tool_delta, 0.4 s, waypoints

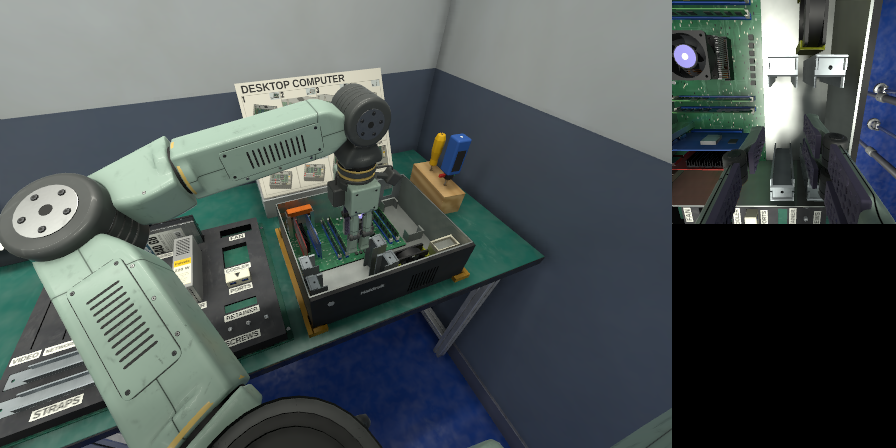R 34 395 377, 1 100 0, 37 0 -93, 38. Base. Camera 513, 0 69 72, 100 0 0

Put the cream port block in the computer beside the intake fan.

R357461507500499500500 B500500500
